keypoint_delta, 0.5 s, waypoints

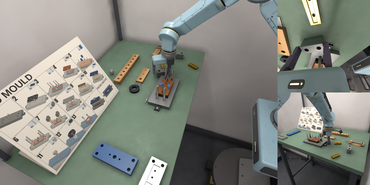R 114 535 677, 0 100 0, 99 0 15, 65. Camera 570, -5 71 70, 100 6 0

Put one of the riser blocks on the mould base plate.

R500500500518500503481500498
